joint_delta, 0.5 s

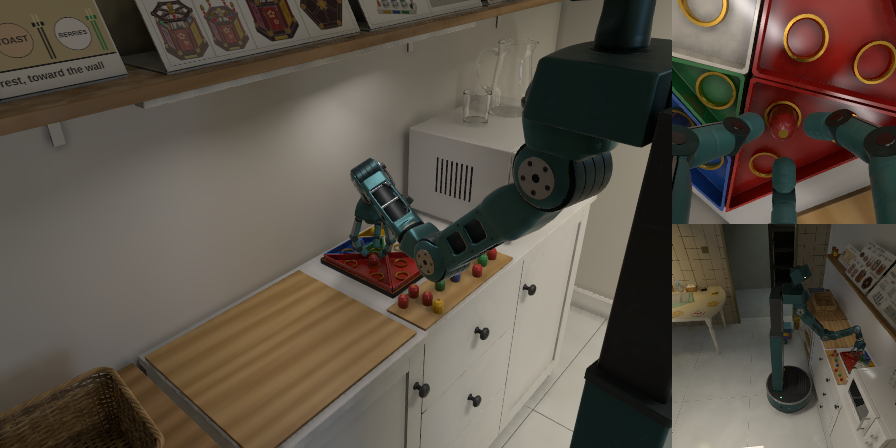R joints 4 36 81 -28 -87 -139, 600 -91 860, 0 0 -100, -62 79 0, 34, tips 0 -25 152, 22 13 153, -22 12 153. Torso joints 626. Base. Camera -306 685 1568, 71 -52 -47, -60 -80 -4

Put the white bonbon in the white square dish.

R642484567485441494501t500500500i500500500m500500500
